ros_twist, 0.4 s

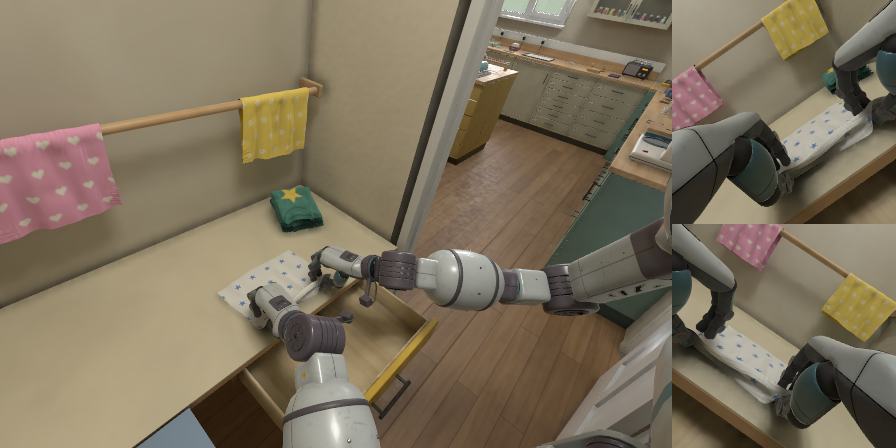R 611 -89 831, 38 3 -93, 92 5 38, 12, tips 21 45 152, 30 76 154, 5 77 154. L 616 94 835, 37 -4 -93, -92 12 -37, 14, tips 22 -43 151, 30 -77 153, 6 -79 153. Base. Camera 225 414 1526, 46 -64 -61, -75 -65 12

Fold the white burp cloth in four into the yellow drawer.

right_twist: {linear: {x: -0.005, y: -0.008, z: 0.038}, angular: {x: -0.02, y: 0.12, z: 0.06}}
right_gripper: {position: 0.037}
right_thumb: {thumb_x: 0.000, thumb_y: -0.006, thumb_z: 0.001}
right_index: {index_x: 0.000, index_y: 0.005, index_z: -0.001}
right_middle: {middle_x: 0.000, middle_y: 0.005, middle_z: 0.001}
left_twist: {linear: {x: -0.006, y: 0.006, z: 0.043}, angular: {x: 0.02, y: 0.12, z: -0.03}}
left_gripper: {position: 0.037}
left_thumb: {thumb_x: 0.001, thumb_y: 0.004, thumb_z: 0.000}
left_index: {index_x: -0.001, index_y: -0.005, index_z: 0.001}
left_middle: {middle_x: 0.000, middle_y: -0.003, middle_z: 0.002}
cmd_vel: {linear: {x: 0.000, y: 0.000}, angular: {z: 0.000}}
